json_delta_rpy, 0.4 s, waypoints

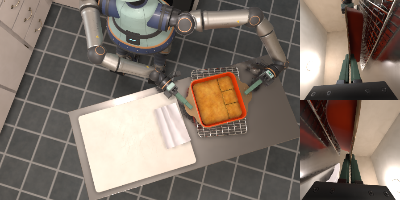R 402 362 73, 48 88 1, 0 -1 100, 3. L 260 601 76, 82 -58 0, 0 0 -100, 4. Camera 631 234 1251, -17 -5 -98, -28 96 0

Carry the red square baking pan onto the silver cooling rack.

{"right": {"position": {"x": -2.0, "y": -0.4, "z": -2.0}, "rotation": {"roll": -0.6, "pitch": -0.3, "yaw": 1.1}, "grip": 0.60}, "left": {"position": {"x": 1.7, "y": 0.7, "z": 0.0}, "rotation": {"roll": -1.1, "pitch": -1.3, "yaw": 1.0}, "grip": 0.60}}
